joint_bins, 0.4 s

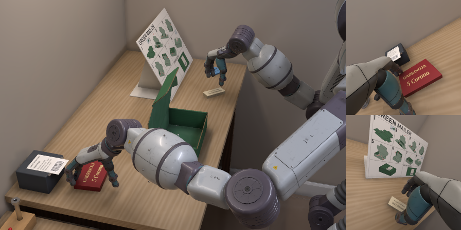R joints 28 14 5 127 -11 -104 37, 585 -374 102, 2 -1 -100, 71 -71 2, 62, tips 21 17 153, 30 99 155, 5 99 154. L joints 70 44 -54 84 36 -61 44, 857 311 37, 1 -1 -100, -99 -11 -1, 118, tips 21 11 153, 30 -128 154, 6 -127 155. Torso joints 480. Base. Camera 327 1342 1028, 21 -81 -54, -97 -26 1

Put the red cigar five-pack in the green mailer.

128 128 128 128 128 128 128 133 128 128 128 128 128 128 128 128 128 133 122 127 129 131 125 119 245 128 127 128 128 134 131 128 128 128 128 128 128 128
